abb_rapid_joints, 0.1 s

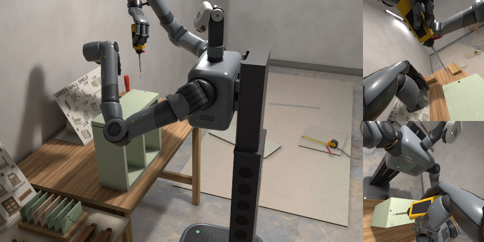R joints 75 57 -14 105 137 -110 -54, 416 -111 562, 20 18 -96, -75 67 -3, 39, tips 17 19 123, 26 71 125, 6 77 125, -14 63 120. L joints 54 35 -20 114 92 -82 -8, 496 -33 431, -6 -31 -95, -13 95 -30, 0, tips 23 -44 81, 23 -47 124, 6 -44 75, -13 -40 67. Torso joints 682. Base. Camera -254 1461 1092, 26 -84 -48, -96 -28 -1
T_ROB_R: MoveAbsJ [75.4,56.6,-14.3,104.8,137.1,-109.8,-54.3], vmax, fine, tool0;
T_ROB_R: g_MoveTo 38.6;
T_ROB_R: Set_thumb [16.6,18.9,123.0];
T_ROB_R: Set_index [25.7,70.7,124.7];
T_ROB_R: Set_middle [5.6,77.1,124.8];
T_ROB_R: Set_ring [-14.0,63.2,119.8];
T_ROB_L: MoveAbsJ [54.2,34.6,-20.4,113.6,91.7,-81.9,-7.8], vmax, fine, tool0;
T_ROB_L: g_MoveTo 0.0;
T_ROB_L: Set_thumb [23.3,-44.1,80.5];
T_ROB_L: Set_index [23.5,-46.9,123.7];
T_ROB_L: Set_middle [5.6,-43.7,74.8];
T_ROB_L: Set_ring [-13.1,-40.5,66.9];
Set_torso [682.0];
Set_base [0.0,0.0,0.0];

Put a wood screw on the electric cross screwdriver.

T_ROB_R: MoveAbsJ [75.2,54.5,-14.4,106.6,138.5,-109.9,-55.5], vmax, fine, tool0;
T_ROB_R: g_MoveTo 23.7;
T_ROB_R: Set_thumb [25.2,73.8,94.6];
T_ROB_R: Set_index [22.7,33.5,107.7];
T_ROB_R: Set_middle [5.6,55.3,116.9];
T_ROB_R: Set_ring [-14.2,63.0,119.8];
T_ROB_L: MoveAbsJ [54.2,34.5,-20.4,113.7,91.7,-81.8,-7.7], vmax, fine, tool0;
T_ROB_L: Set_thumb [23.5,-44.6,80.6];
T_ROB_L: Set_index [23.5,-46.8,124.0];
T_ROB_L: Set_middle [5.6,-43.7,74.7];
T_ROB_L: Set_ring [-13.1,-40.5,66.8];
Set_base [0.1,0.0,0.0];
